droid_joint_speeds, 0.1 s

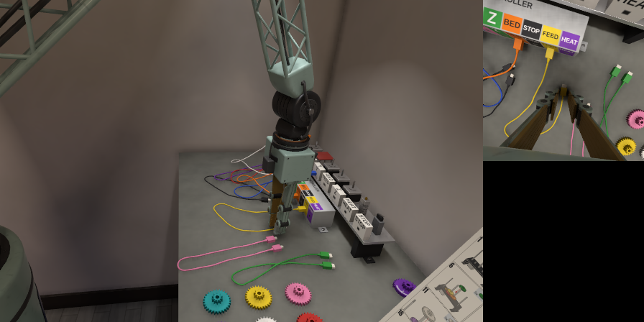R joints 26 42 116 -1 22 13, 648 -303 27, 0 0 -100, -61 -79 0, 26. Torso joints 166. Base. Camera -18 -588 573, 75 48 -45, 56 -82 8

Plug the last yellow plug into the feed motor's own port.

[0.00, -0.01, 0.01, 0.00, 0.00, -0.04, 1.00, 0.000, 0.000, 0.000, 0.00]
